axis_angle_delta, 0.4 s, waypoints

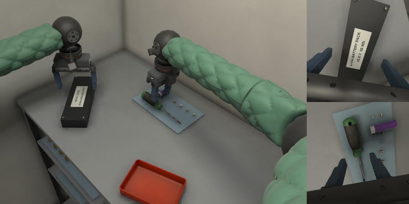R 944 -180 74, 4 5 -100, 78 -62 0, 52. L 915 115 94, -1 0 -100, -18 98 0, 110. Base. Camera 208 -237 698, 74 8 -67, 14 -99 4

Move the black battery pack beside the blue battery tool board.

right position: -0.1 0.2 0.2; rotation: -0.98 -0.13 0.15 0.1
left position: 0.3 0.1 -5.7; rotation: -0.06 -0.31 -0.95 1.2
base: 0.0 0.0 0.0
